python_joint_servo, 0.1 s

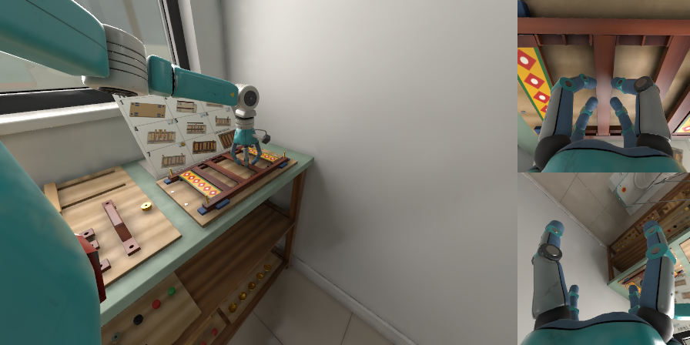R joints 92 30 -51 85 94 -113 -14, 445 -61 394, 0 0 -100, 0 100 0, 126, tips 0 -73 123, 72 0 123, 0 72 123, -72 0 123. L joints 48 54 -55 62 -104 76 -121, 517 453 38, -1 0 -100, -70 -72 1, 32, tips 0 23 122, 22 0 122, 0 -22 122, -23 0 122. Torso joints 535. Base. Head 42 32. Camera 143 60 331, 63 57 -53, 67 -74 0
right.servo_j([1.614, 0.519, -0.893, 1.486, 1.643, -1.968, -0.248])
right.gripper.move(0.126)
right.move_thumb(0.000, -0.073, 0.123)
right.move_index(0.072, 0.000, 0.123)
right.move_middle(0.000, 0.072, 0.123)
right.move_ring(-0.072, 0.000, 0.123)
left.servo_j([0.836, 0.948, -0.955, 1.076, -1.821, 1.325, -2.111])
left.gripper.move(0.032)
left.move_thumb(0.000, 0.023, 0.122)
left.move_index(0.022, 0.000, 0.122)
left.move_middle(0.000, -0.022, 0.122)
left.move_ring(-0.023, 0.000, 0.122)
torso.move(0.535)
base.move(0.000, 0.000, 0.000)
head.move(0.731, 0.556)

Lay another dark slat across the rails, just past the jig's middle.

left.servo_j([0.836, 0.947, -0.957, 1.076, -1.823, 1.325, -2.110])
left.gripper.move(0.049)
left.move_thumb(0.000, 0.030, 0.123)
left.move_index(0.031, 0.000, 0.123)
left.move_middle(0.000, -0.033, 0.123)
left.move_ring(-0.031, 0.000, 0.123)
base.move(0.000, 0.000, -0.001)
